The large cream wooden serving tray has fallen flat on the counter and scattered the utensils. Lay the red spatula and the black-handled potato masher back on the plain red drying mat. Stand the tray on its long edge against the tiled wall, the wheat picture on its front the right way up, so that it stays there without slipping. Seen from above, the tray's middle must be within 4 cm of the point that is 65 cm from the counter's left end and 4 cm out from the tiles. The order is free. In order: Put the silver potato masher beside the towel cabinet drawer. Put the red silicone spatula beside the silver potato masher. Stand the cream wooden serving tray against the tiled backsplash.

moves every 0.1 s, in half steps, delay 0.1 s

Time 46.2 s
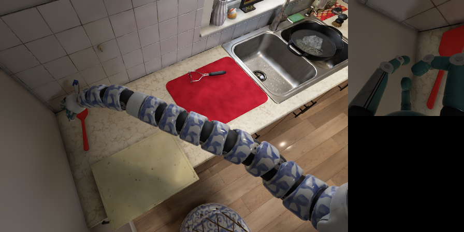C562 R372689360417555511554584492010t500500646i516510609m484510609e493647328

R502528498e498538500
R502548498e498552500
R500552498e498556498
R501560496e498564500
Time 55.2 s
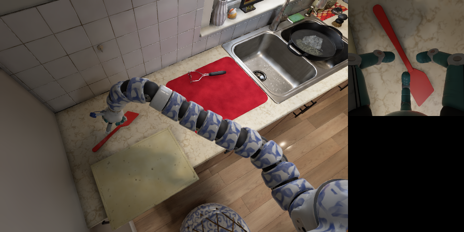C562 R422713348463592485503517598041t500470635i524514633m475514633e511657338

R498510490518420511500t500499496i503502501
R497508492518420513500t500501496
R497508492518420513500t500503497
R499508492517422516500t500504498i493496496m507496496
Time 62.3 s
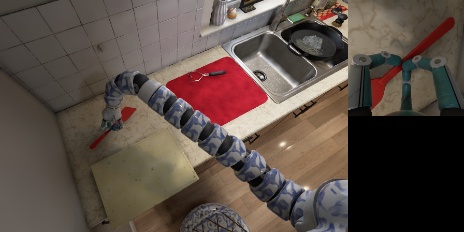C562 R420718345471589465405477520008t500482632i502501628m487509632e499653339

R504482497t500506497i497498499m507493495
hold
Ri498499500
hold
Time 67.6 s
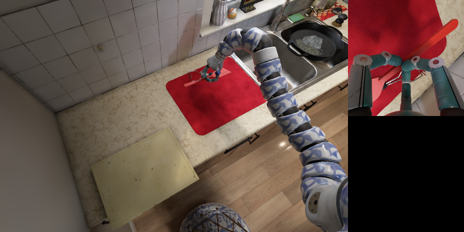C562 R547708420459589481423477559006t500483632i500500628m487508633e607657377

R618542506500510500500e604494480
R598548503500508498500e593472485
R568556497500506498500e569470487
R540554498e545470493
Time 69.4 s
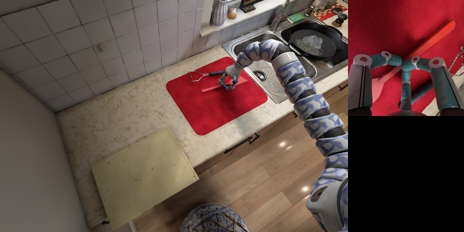C562 R572726422457589484428477565006t500483632i500500629m487508633e629656373

hold
hold
R500496498m506493494
R500494498t500503498i501501502m503496498
R499492496t500499500i501500500m499500500
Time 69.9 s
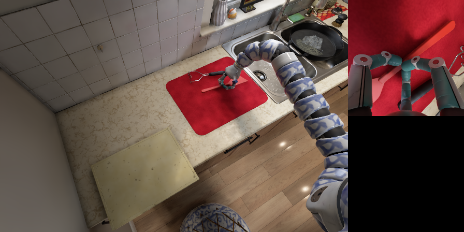C562 R572726422457589484428477565006t500483632i500500629m487508633e629656373

Rt500497500i502501500m498501500
R499492496t500495500i504502500m496502500
R500486498t500489500i517510502m490506500
R500474498t500491501i521512503m490506500
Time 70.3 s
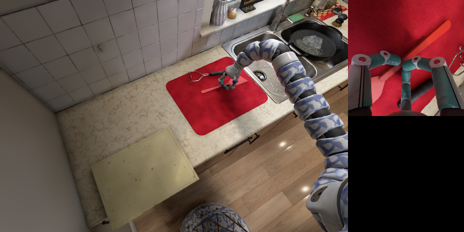C562 R572725422457589484428477565010t500480633i501501628m485509633e629656372

R500452498t500495500i518510503
R499430496i510506502m497502500
R500416498i505503501
R498414498
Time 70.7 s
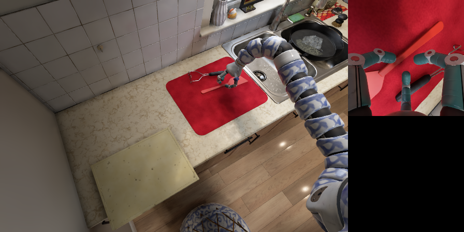C562 R572719422458589484428477565038t500472633i522512632m476514633e630653372

R498428498
R497448496
R497470496
hold
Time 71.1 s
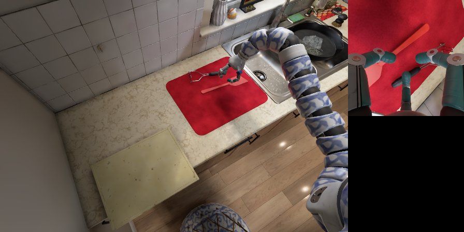C562 R572707422458589484428477565040t500472633i524514632m476514633e630648373

hold
Re505468505
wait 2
Rt500498502i502501503m498501502
Rt500487510i512507511m488506510
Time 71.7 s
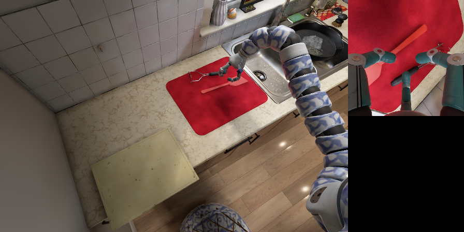C562 R572705422457589484428477565040t500471633i524514632m476514633e630648373

Rt500469515i529517516m471516515
Rt500458511i538522511m462522511
Rt500462503i533519503m467519503
Rt500477499i520512498m480512498
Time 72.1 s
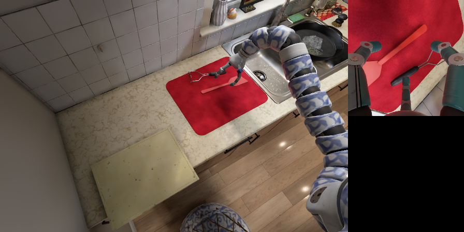C562 R572705422457589484428477565116t500434648i557533649m443533649e630648373

hold
Ri503502499
hold
R492494499502502500500t500512500i490494500m510494500
R474492502504504499500
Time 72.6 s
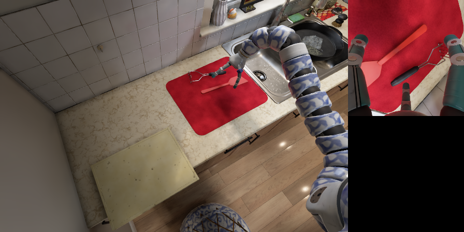C562 R572705422457589484428477565142t500419647i570541647m430541647e630648373

R444484507508508501500t500510499i491495499m509494499
R407476515513516504500t500506499i491495499m509495499
R393472517515518504500t500506500i491494500m510494500
R403474513513518504500t500506500i490494500m511494500
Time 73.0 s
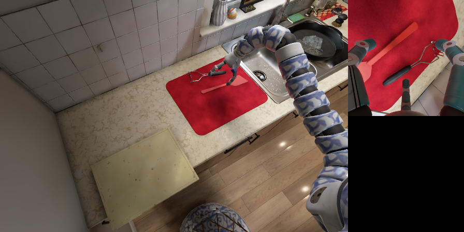C562 R565703423457589489430475567118t500432647i558534647m442533646e626646373

R424478508511514504500t500506500i489494500m511494500
R440480507509514505500t500507500i490494500m511494500
R444480505509512505500t500508500i491495500m505497500
R444482503509512503500t500509500i496497500m504497500
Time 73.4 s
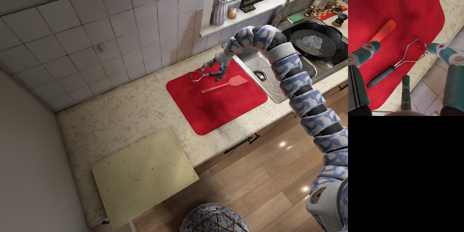C562 R551700426454589498437469572093t500440647i545526647m456526646e618645371

R444480505509512503500t500509500i496498500m504498500
R450482504509512503500t500509500i498499500m503498500
R454484501507512503500t500501500i493496500m506497500
R457486499505512503500t500510498i483490496m517490496
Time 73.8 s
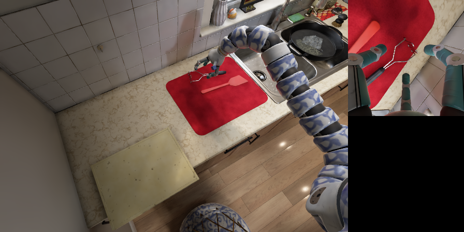C562 R542697427453588505443465574078t500451647i540523647m460523646e612643369

R457484499505512503500t500505499i495497499m506497499e442570491
R460484500505512503500t500501500i506503501m495503501e436572490
R460488500504514501500t500497501i510506502e429566489
R458486501505514503500e435550486
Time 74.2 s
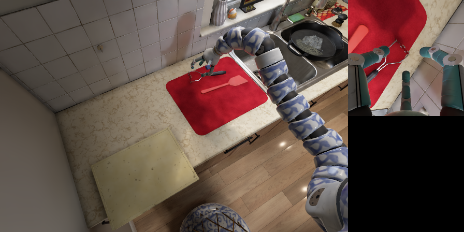C562 R535694428452587511448462577067t500456646i535520646m465520646e606649368

R457486499504514501500e439530487
R451484498505516503500e435528484
R440480493505520503500e415532473
R430476491507524505500e397534465
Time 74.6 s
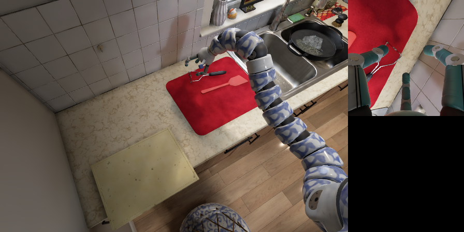C562 R529692428452586516455460580073t500455647i539522647m461522647e595656365

R423476488505528505500e392530458
R419472486507530505500e388522455
R416476479505532505500e378524444
R410476469505536505500e368520432
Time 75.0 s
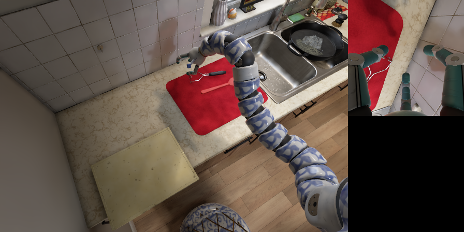C562 R517688427452584525468457584074t500455647i539522647m461522647e578661359

R409476464505538505500e367516424
R410480455505540505500e365514416
R415484447503540506500e370514407
R417486438503538506500e375512400
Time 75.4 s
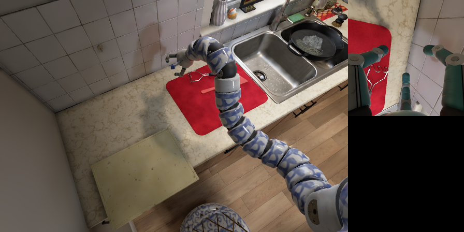C562 R501684422456582538490454588074t500455647i539522647m461522647e557663348

R420486431503538506500e383508397
R423492423503538506500e386510390
R428496414503538506500e388512382
R431498410503538506500
